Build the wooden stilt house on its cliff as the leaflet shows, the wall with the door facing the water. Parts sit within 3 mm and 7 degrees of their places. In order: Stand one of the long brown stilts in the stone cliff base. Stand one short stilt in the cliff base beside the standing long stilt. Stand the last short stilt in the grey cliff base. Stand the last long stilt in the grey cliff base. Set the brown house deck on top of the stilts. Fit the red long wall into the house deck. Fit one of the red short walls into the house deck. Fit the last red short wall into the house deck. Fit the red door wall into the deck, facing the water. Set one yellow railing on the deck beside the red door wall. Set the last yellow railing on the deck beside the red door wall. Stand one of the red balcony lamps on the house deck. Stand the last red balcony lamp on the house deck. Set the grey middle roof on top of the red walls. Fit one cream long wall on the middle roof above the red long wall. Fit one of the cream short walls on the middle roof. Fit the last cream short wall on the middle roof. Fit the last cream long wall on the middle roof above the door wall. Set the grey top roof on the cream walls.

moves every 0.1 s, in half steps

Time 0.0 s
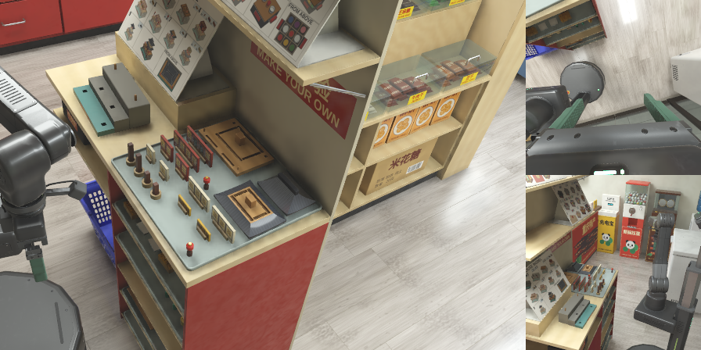C544 R421722412500600500536500407110e363638480

R499498502
B501497505
B504491517
R502500501 B508482532
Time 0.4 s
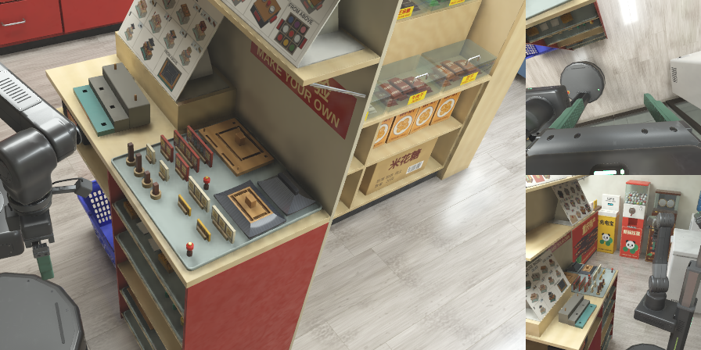C544 R425722413500600500539500408110e365638479

B512473547
B516467558
B518464565
B519463568
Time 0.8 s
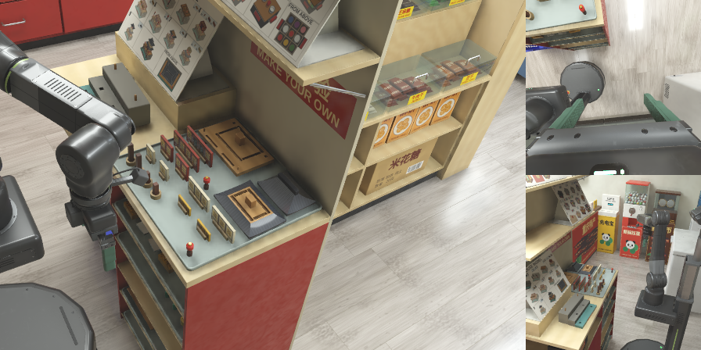C544 R450722421500600500555500417110e377638475

B518463566
B516466560
B513472551
B510479539
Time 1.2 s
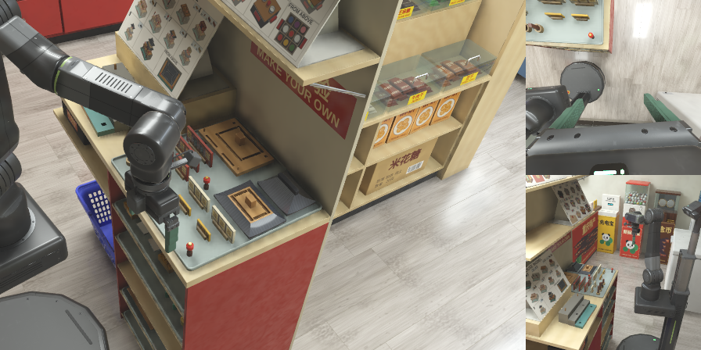C544 R472722432500600500569500428110e392638473

B506488524
hold
hold
hold
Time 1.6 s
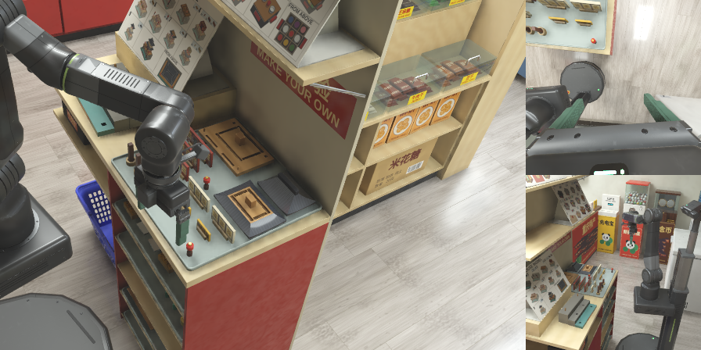C544 R474722435500600500571500430110e394638474

hold
hold
R499500502
hold
hold
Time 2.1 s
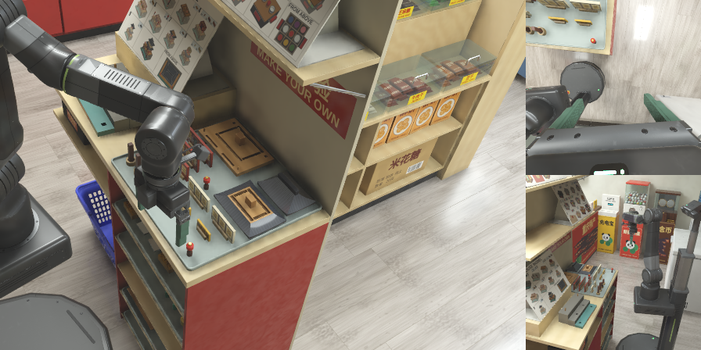C544 R475722435500600500571500429110e395638473

hold
R494504516500500500460
R488512535500502500460
R480520559500502500460
R474524578500504500500
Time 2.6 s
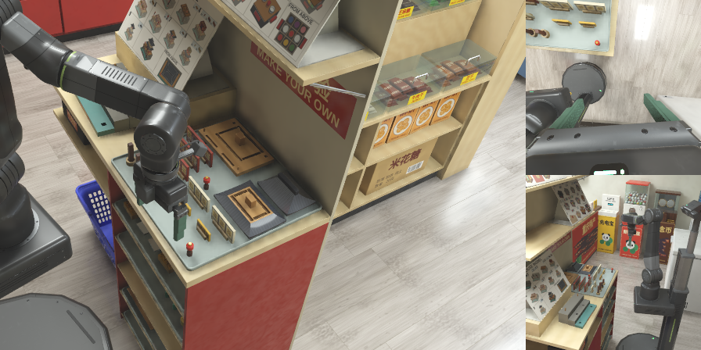C544 R473725442500600500570500429100e391637475

R472528590500504500460
R471532594500504500460
R471534594500504500467
R468532594501504498500
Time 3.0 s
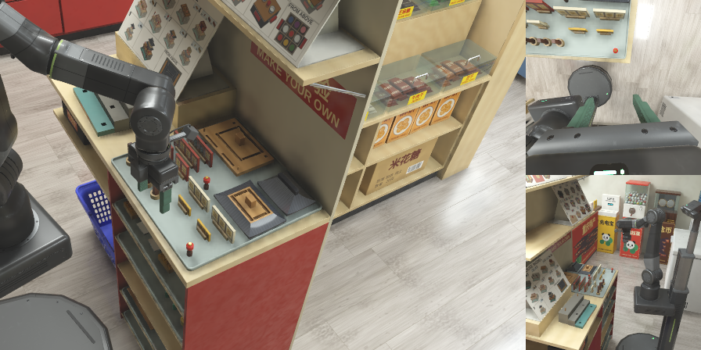C544 R466732462500600499568500427070e384636479

R469532596501504498500
R471532594
R471534594502504501500
R469534596
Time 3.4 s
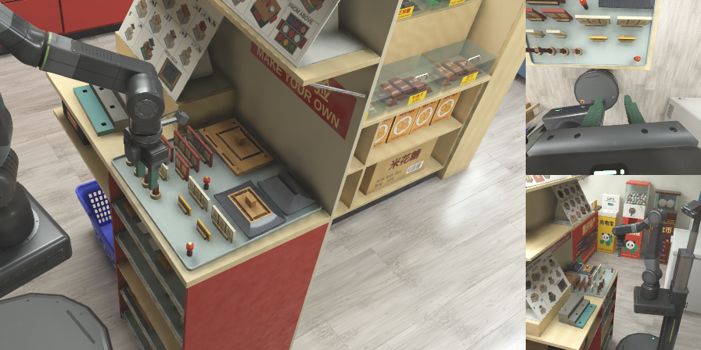C544 R460740483500600499566500424037e379636481

R469534596503504500500
R471532594501504498500
R472532595500504500500
R472534595502504501500
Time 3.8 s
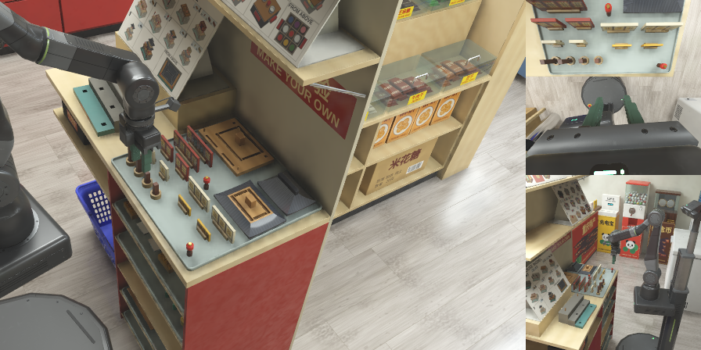C544 R453747504500600499563499423037e380636484

R472534595503504500500
R472534595503504500500
R469532596502504501500
R472532595502504501500
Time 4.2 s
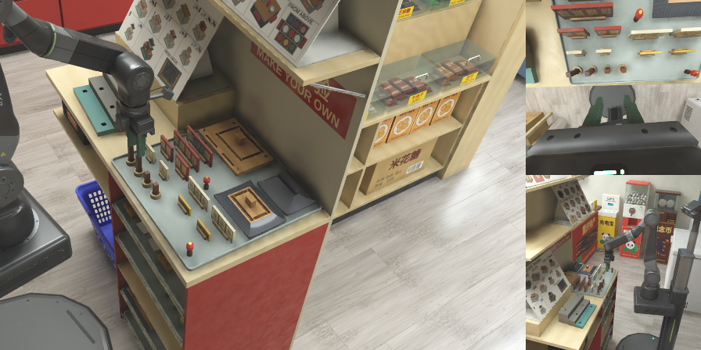C544 R447755525500600499561500421037e385637491

R472534595501504498500
R471536594501504498500
R474538587502504501500
R479540575502504501500
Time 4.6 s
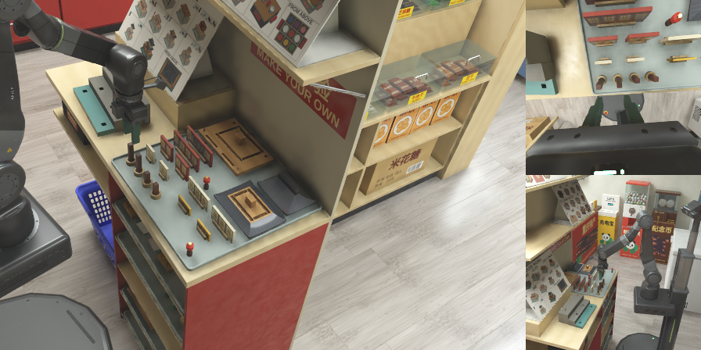C544 R441763545500600499558499419037e390639504

R487540545
R494536516503502500500
R500520503
R501506498
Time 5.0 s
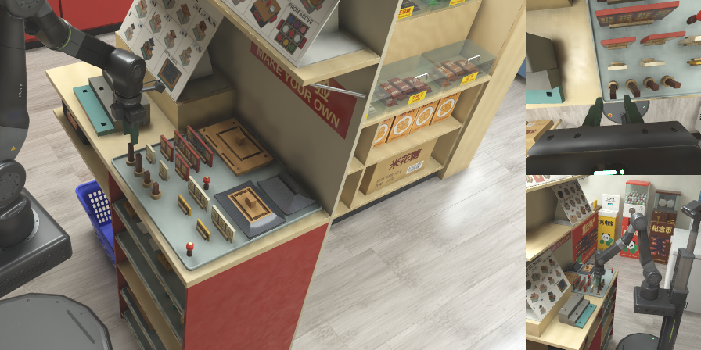C544 R439770551500600500557500418037e393642511

R500498497500500500500
hold
hold
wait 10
R497510497500502500500
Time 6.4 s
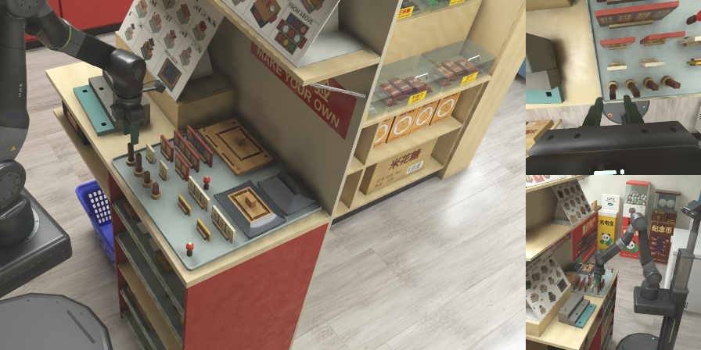C544 R439770551500600500557500418037e393642511

R494522498
R496534499500502500500
R498542499
R498536499500502500500
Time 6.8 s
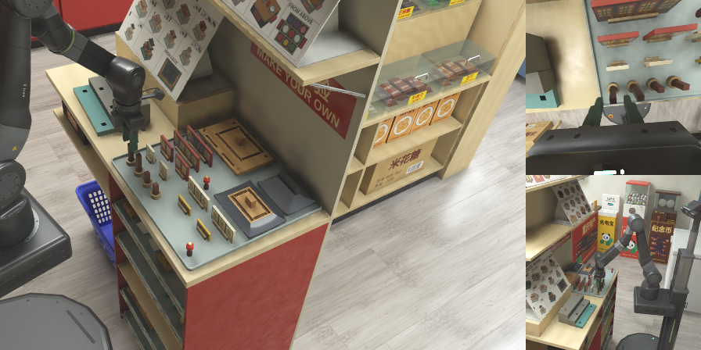C544 R438777551500600500556500417037e396644516

R498526499
R498514499
hold
hold
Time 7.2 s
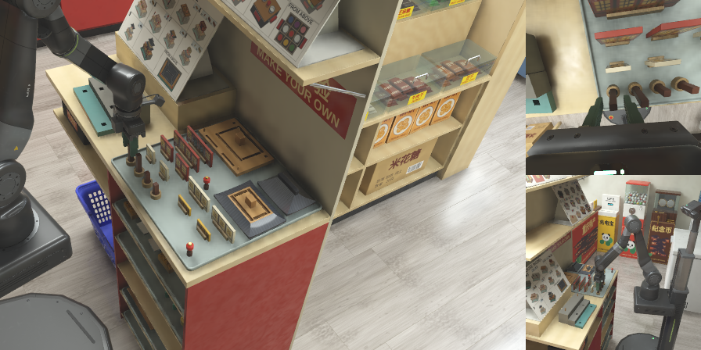C544 R438781551500600500555500416037e398646519

R500498497500500500463
hold
hold
hold
hold
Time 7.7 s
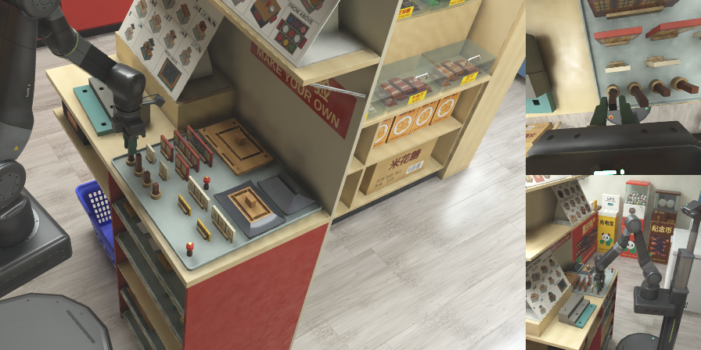C544 R438781551500600499555500416013e398646519

hold
hold
hold
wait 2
R498482499
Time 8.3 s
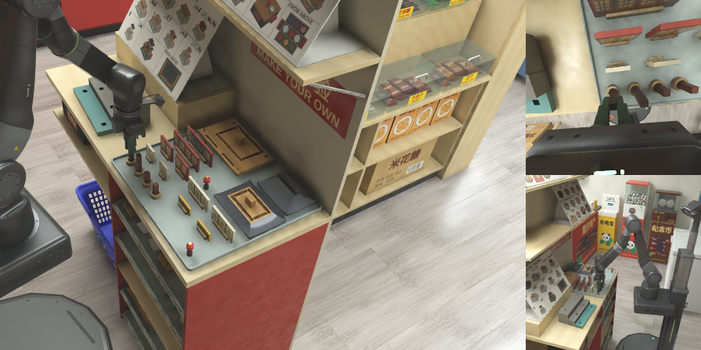C544 R438781551500600499555499416012e398646519

R499464502
R491444511
R480434525
R465448549500502500500
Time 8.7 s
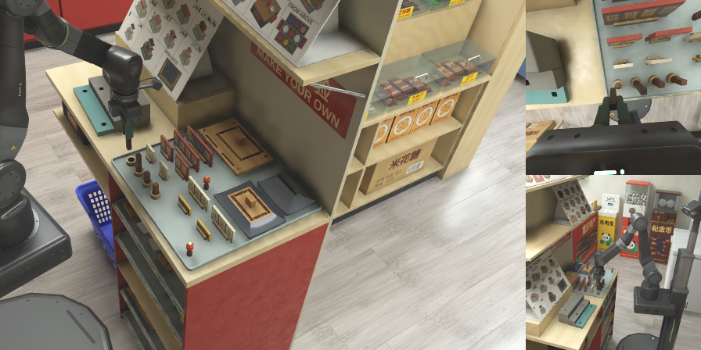C544 R435769555500600499555499416012e392642512

R452474570
R444490582
R443496583502502501500
R443498583
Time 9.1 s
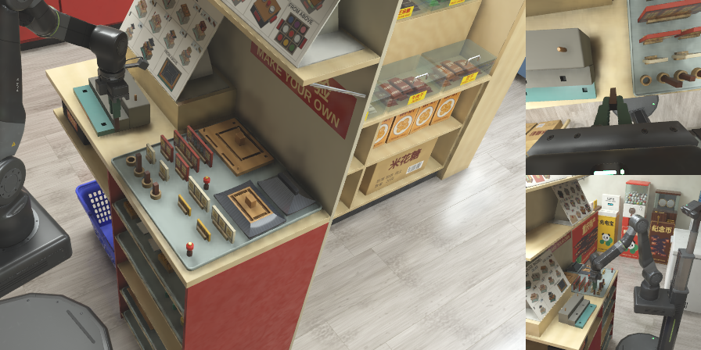C544 R423766573500600499553499415012e387643517

R443500583
R444500582502502501500
R444500582
R444500582
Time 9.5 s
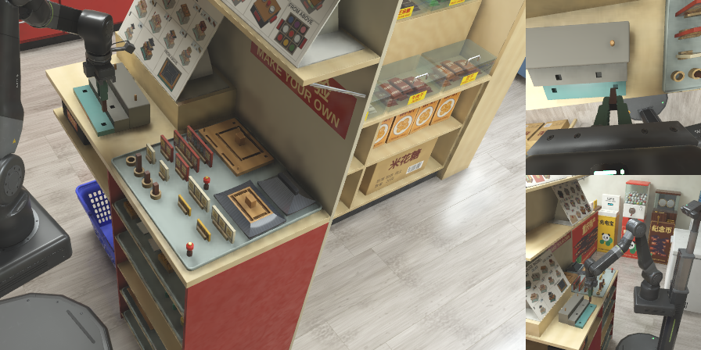C544 R411767592500600499553500415012e382647527

R444498582
R444498582500502500500
R444498582
R444498582503502500500
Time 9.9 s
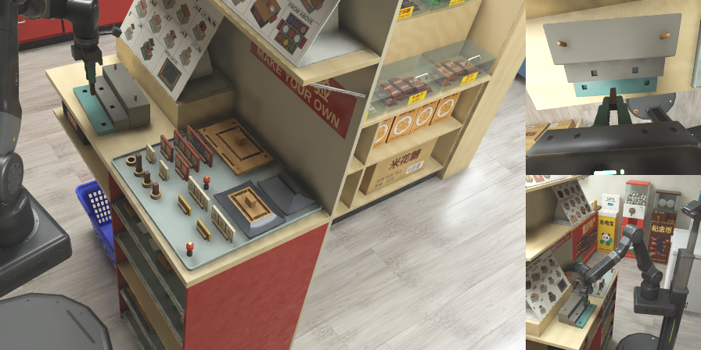C544 R399767611500600499552499414012e377653538

R446500580
R452516570502502501500
R462532555
R479538530
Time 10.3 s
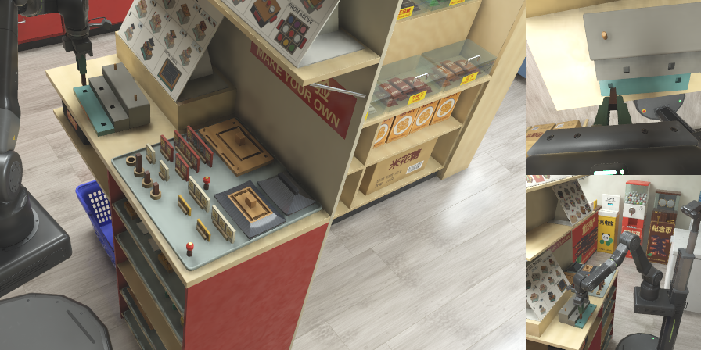C544 R389772626500600499551500414012e373661549

R493534508
R500518497
hold
R500498497
hold
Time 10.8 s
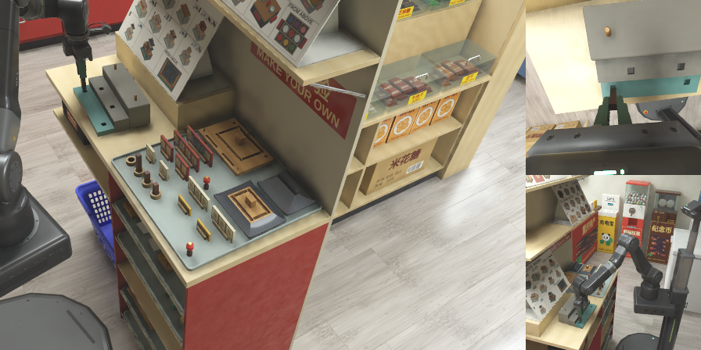C544 R389775626500600500551500414012e372663552

hold
hold
hold
hold
hold
hold
R500496497
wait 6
R503504497
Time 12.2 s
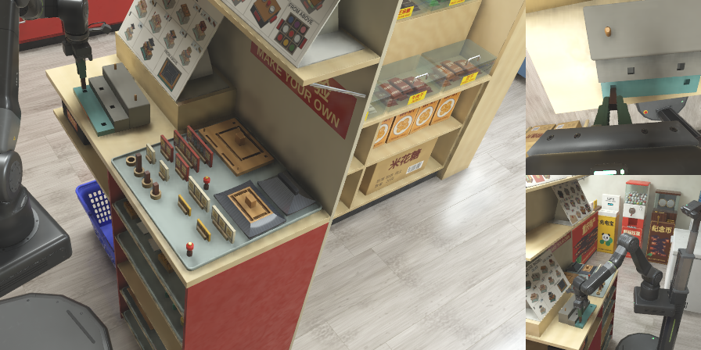C544 R389775626500600500551500414012e372663552

R503510497
R501512498
R501510498501502498500
R500512497
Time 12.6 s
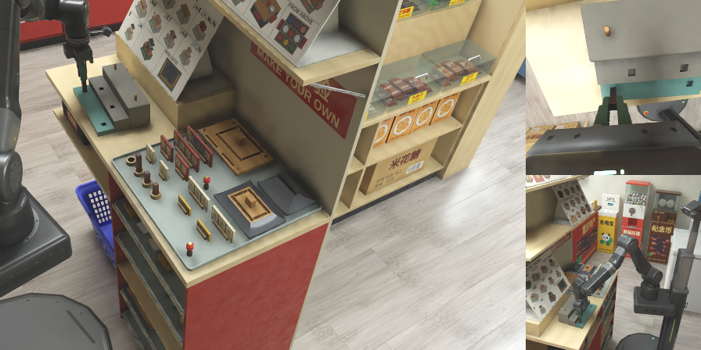C544 R389778626500600500550500413012e372664553

R500514497500500500500
R500512497
R500510497
R500504497
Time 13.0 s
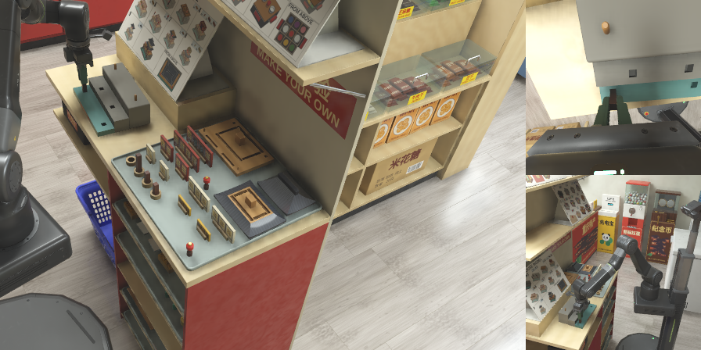C544 R389781626500600500550500413012e372665554

hold
hold
R500498497500500500510
R500498497500500500509
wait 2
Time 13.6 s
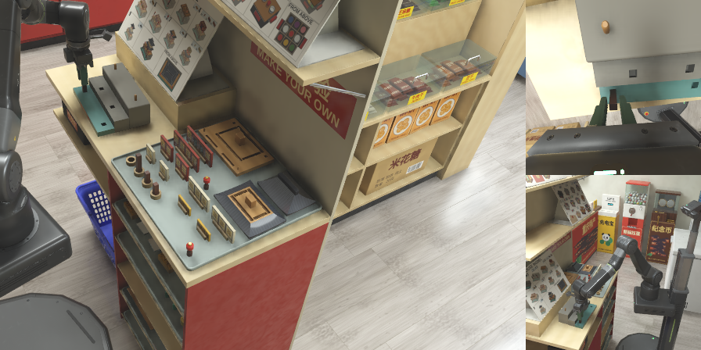C544 R389781626500600500550500413022e372666555

hold
hold
R500488497
R500470497
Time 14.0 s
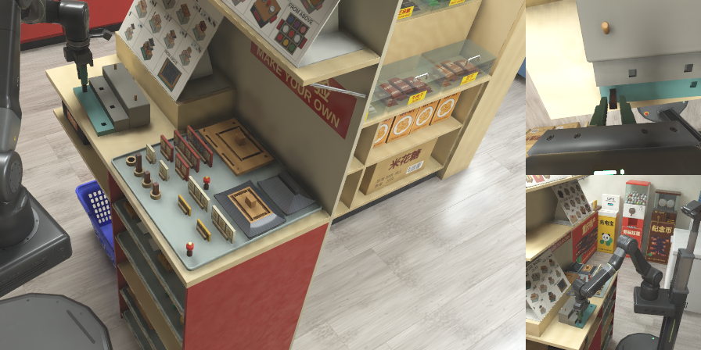C544 R389779626500600500550500413021e372665554

R508456485500500500516
R521448467500498500500
R538456445
R551478420500498500500
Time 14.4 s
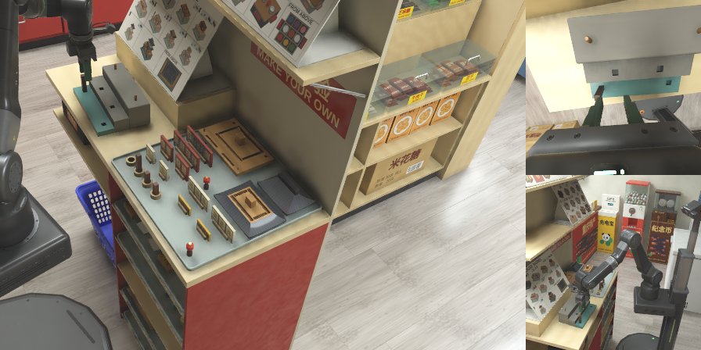C544 R395770617500600500551500414037e375658546

R559496408
R561500407500498500500
R561500407
R561498407498498499500
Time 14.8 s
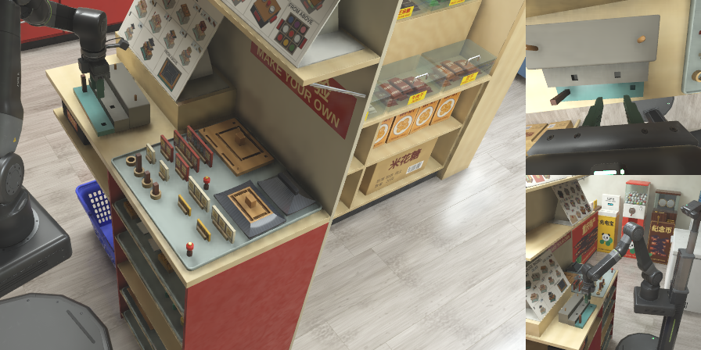C544 R408770597500600500552500415037e381651535

R561498407498496499500
R561500407
R561500407500498500500
R561500410500498500500
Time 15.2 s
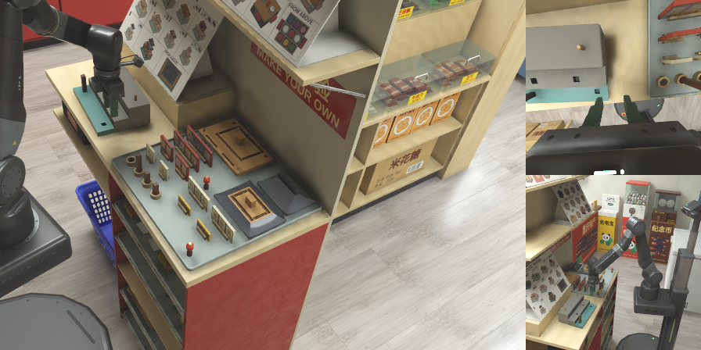C544 R422771577500600500554501416037e386646524

R559500408
R559500408498498499500
R561500407
R562500408498498499500
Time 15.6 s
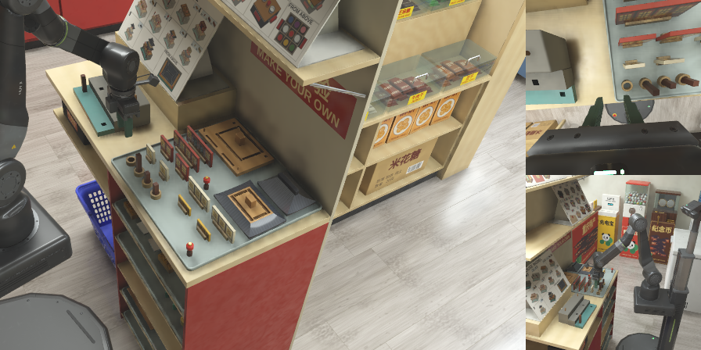C544 R435771556500600500555500417037e391643514

R562500408
R559500408500498500500
R557502411500496500500
R557508417
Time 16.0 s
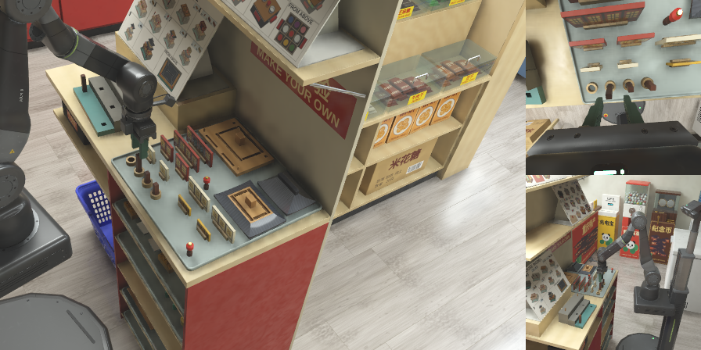C544 R448771537499600501557501418037e397642507

R543518436
R521530467
R507530492498498499500
hold
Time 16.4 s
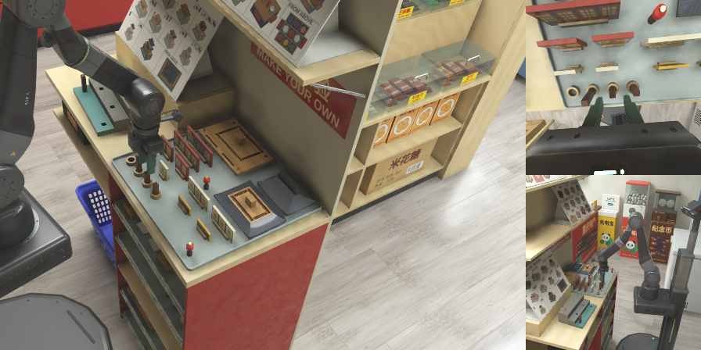C544 R453777530500600500558501419037e403644507

R500502500
R498498499
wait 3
R499500502
hold
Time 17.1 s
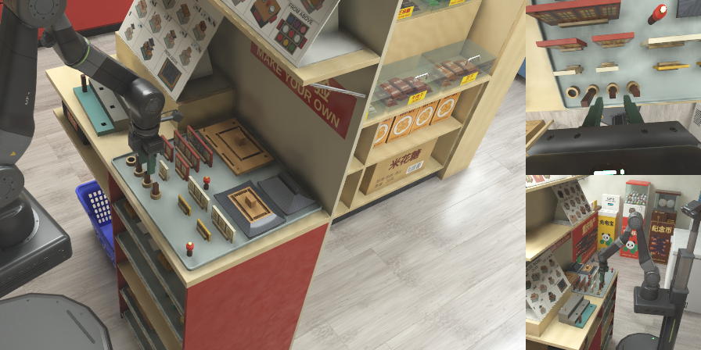C544 R453777531500600500558500419037e403644508

R497500500
hold
hold
R498508499500504500500
R497520500500506500500
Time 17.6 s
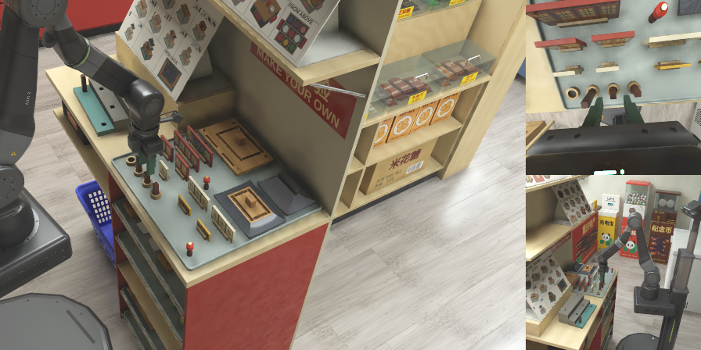C544 R453779531500600500556500417037e404644508

R499532502500504500500
R500538500498504499500
R498534499
R498524499
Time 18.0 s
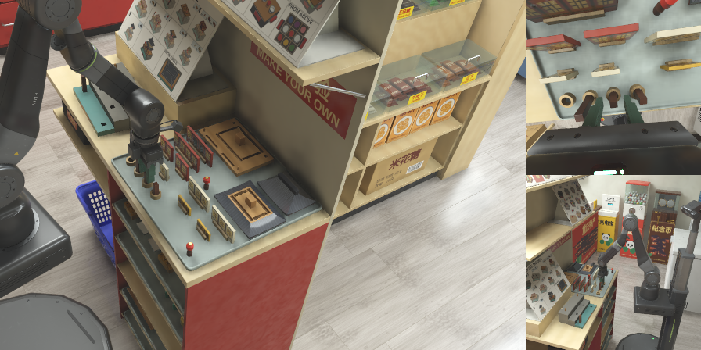C544 R453786531500600499554499416037e409647513

R498512499
hold
hold
R498500499500500500463
hold
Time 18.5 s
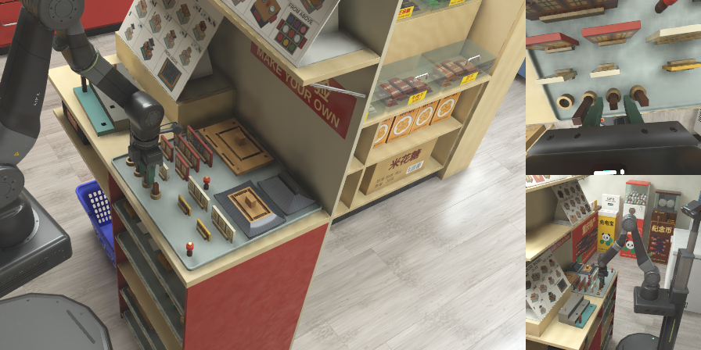C544 R453787531500600499554499416037e410648514

hold
R498498499
hold
hold
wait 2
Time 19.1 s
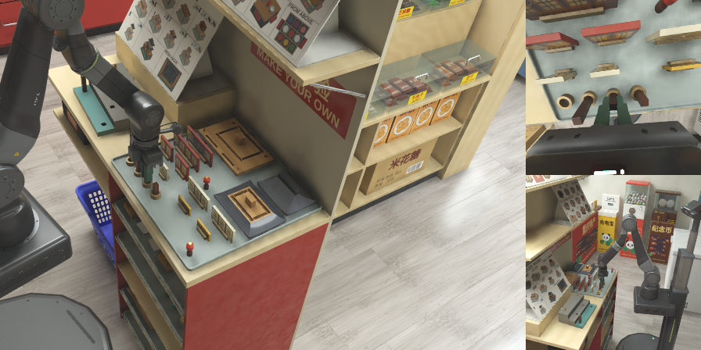C544 R453787531500600499554499416012e410648514

R498480499
R498458499
R497430500
R495412506
